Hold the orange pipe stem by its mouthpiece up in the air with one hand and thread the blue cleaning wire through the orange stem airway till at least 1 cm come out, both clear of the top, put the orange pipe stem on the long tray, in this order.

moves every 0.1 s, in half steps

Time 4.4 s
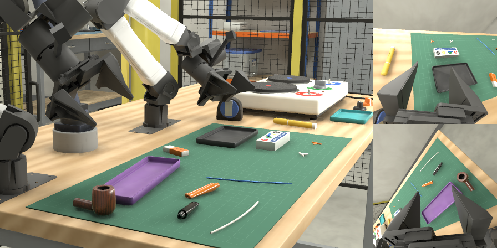C512 R469542476570569481435552445075 L535555614564549441430504428075

hold
R503502500501502501500 L499500496501504499500
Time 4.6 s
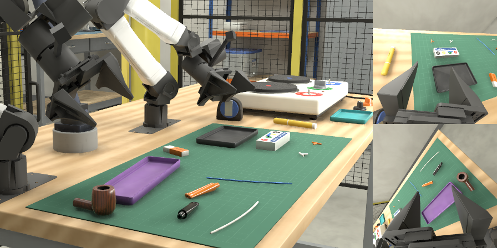C512 R469542476570569481435552445075 L535555614564549440430504429075

R507508501506508503496 L499502487506508497500
R517516503516516507500 L496502473513518493500
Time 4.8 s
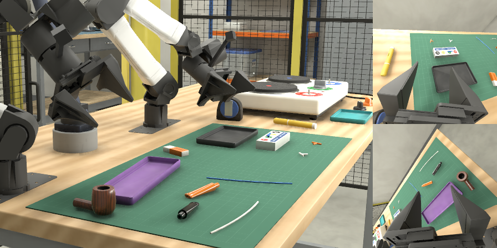C512 R470543476569570481433552447071 L535555613563549440428506430075

R528522503523528511497 L493504456523528489496
R540528503533538515500 L487506439531540483500
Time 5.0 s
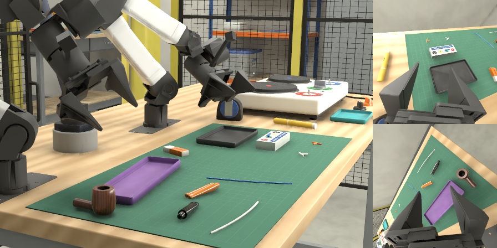C512 R472545477566573481429552454068 L534556610560550438424510435071

R547538504538548518496 L486508427538550479500
R550544504544556521500 L484508419544556476500
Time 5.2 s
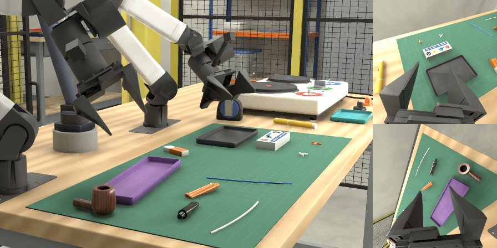C512 R477549477557580482419552474064 L532556602552555435416524452071

R551548506545558522497 L484510417545558474496
R551548506547558524500 L483510418544558476500
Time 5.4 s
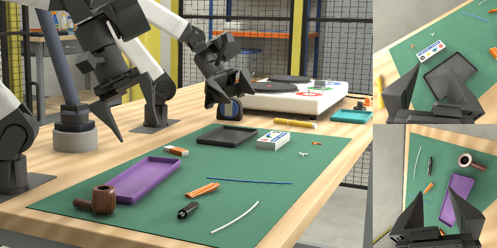C512 R482553478549586485413549495061 L531557595546560434411535471067

R552552507545558525496 L481510417544558476500
R551550508545556525500 L481510417544558476500
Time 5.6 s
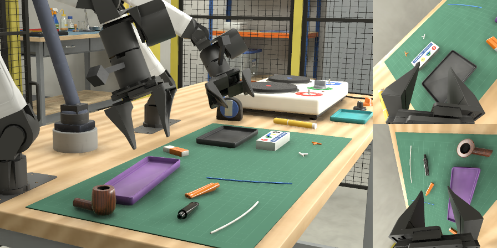C512 R486557478541591489411542516057 L530558587538566435410544491067

R551550508545556525496 L483508415545558474495
R550550510545554525500 L481510417545560477500
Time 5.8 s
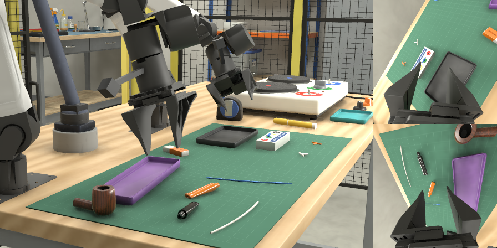C512 R491561479533594496412532535053 L529559580533571438414550512062

R548550508545556525500 L483508418545560477500
R545546508544552524500 L481510417545560477500
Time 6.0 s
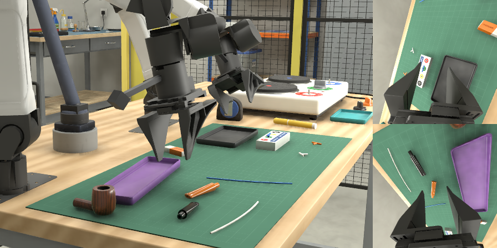C512 R495566480527596504417521552053 L528560573528577443421553533062

R541540507540546523497 L481510417544560476496
R533530507531538517500 L481512417545560477500
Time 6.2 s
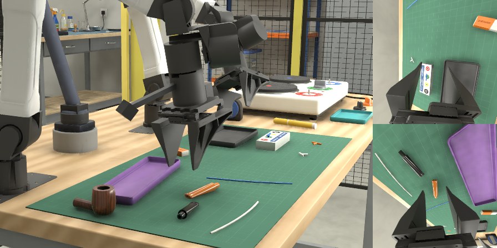C512 R499569481522597512424509565050 L526560566524582448433553552058

R523522506521528513500 L483512418545560477500
R513514504514516508500 L483512418545558477500
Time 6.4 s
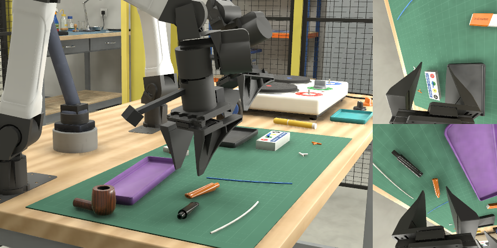C512 R501571481520597516429503571050 L525561559521587455447549569058

R504508501507508507500 L481510419545558477496
L481510419545558477500
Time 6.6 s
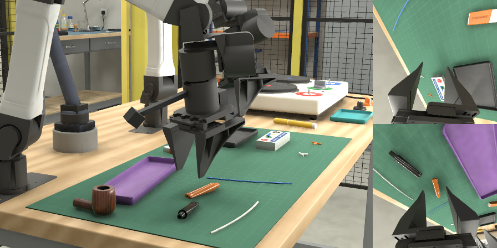C512 R501571481519597517430501572050 L524562551521591464463542583054

R500500500501502501500 L483508418545558477500
L484510419545558477500
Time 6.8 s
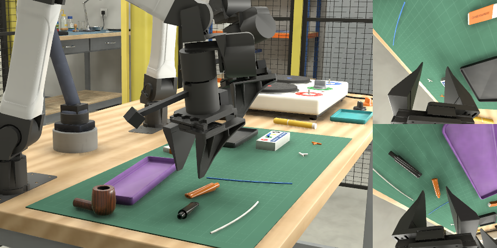C512 R501571481519597517430501572050 L523562544522593472481532593054

L484510419545558477497
L484510425544556479500
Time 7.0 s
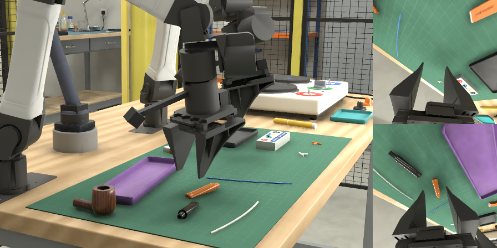C512 R501571481519597517430501572050 L522563537524595480499521598051

L486510432540550480500
L489510446531540486500
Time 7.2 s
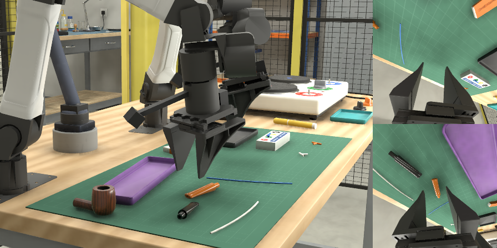C512 R501571481519597517430501572050 L521563531528595487514509599051

L491508463524530490500
L493506476516518493500
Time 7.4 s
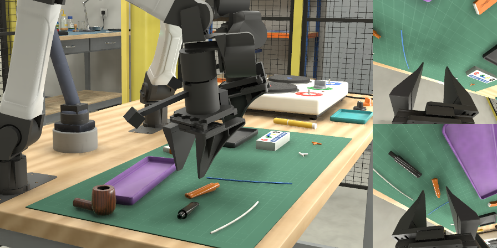C512 R501571481519597517430501572050 L520564528529595491522503597051

L497504489508510497500
hold
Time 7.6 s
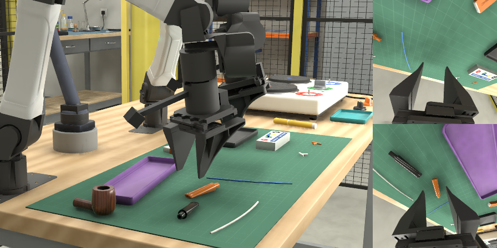C512 R501571481519597517430501572050 L520564528530595492524501597051

hold
R501512501503502497496
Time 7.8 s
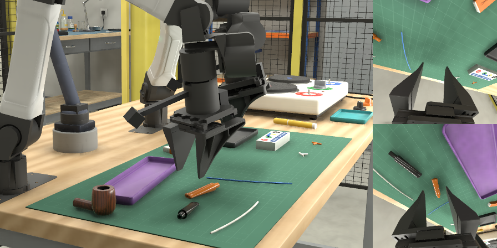C512 R501571481519597518430501572048 L520564528530595492525501597051

R500524503506500491489
R499534504506500489500
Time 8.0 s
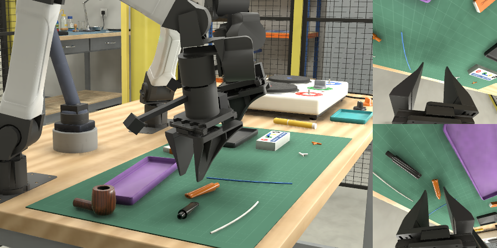C512 R502574481521596519430501572039 L520564528530595492525501597051

R497536503506500489494
R500532503
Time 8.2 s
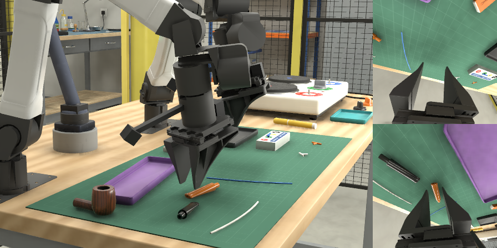C512 R501577482524595520431502572033 L520564528530595492525501597051

R501528501503500494500
R500522500
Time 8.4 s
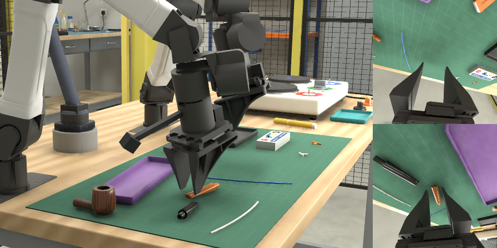C512 R501579482525594521431503572033 L520564528530595492525501597051

R500520500
R499520501
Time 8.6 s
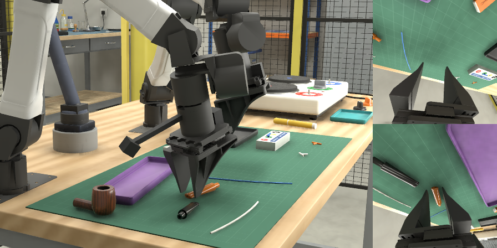C512 R502580482526594521431503572033 L520564528530595492525501597051

R497520500
hold
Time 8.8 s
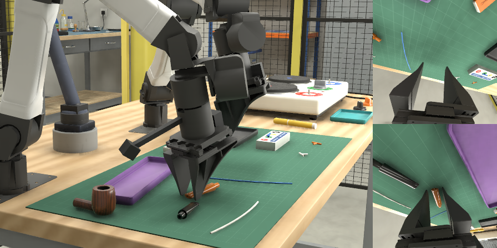C512 R502581482526594521431503572033 L520564528530595492525501597051

R497512500500498500467
hold
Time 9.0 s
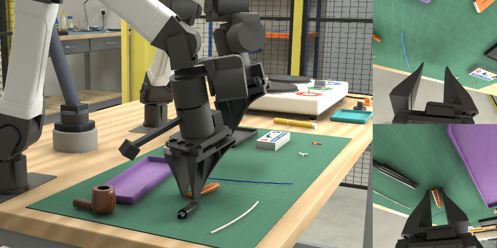C512 R501581482526594521430503572017 L520564528530595492525501597051

hold
R499512499
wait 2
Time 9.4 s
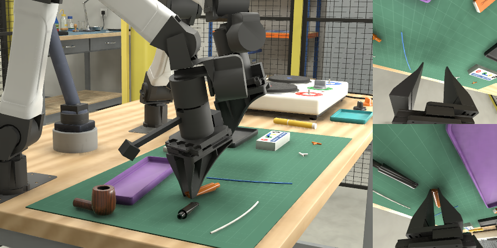C512 R501581482526594521430503572015 L520564528530595492525501597051

R499504499499500501507
R499496499501502501500
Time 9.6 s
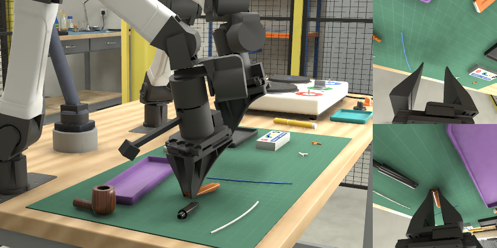C512 R501581482526594521430503572015 L520564528530595492525501597051

R497474497506506503500
R497452503510510504500 L499502499
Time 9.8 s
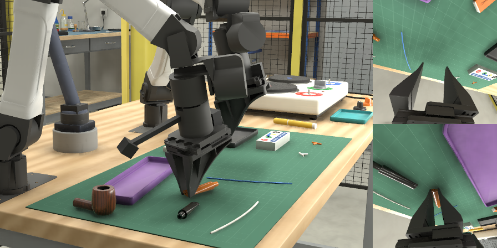C512 R500579482525594523432500573015 L520564528530595492525501597051

R499434504516520504500 L497504489
R496428507523528506500 L494508477
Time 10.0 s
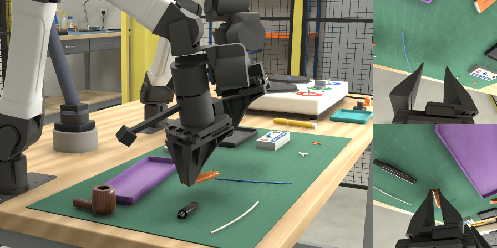C512 R500574482525594525436496577015 L520564527530595492525501597051

R489438509531536508500 L489516458
R486450511535538510500 L483522441
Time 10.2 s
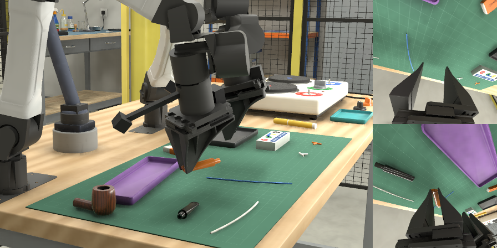C512 R499569483525592531445487582015 L519565523530595492525501597051

R483464511537540511500 L480528429
R484468513537542511500 L479532428
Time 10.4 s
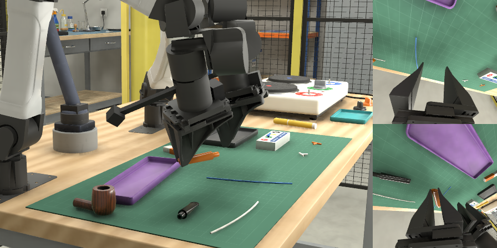C512 R497567484526589538456476586015 L517568516530595491525501597051

R486470511537542511500 L484528442
R487470510537542511500 L489522460
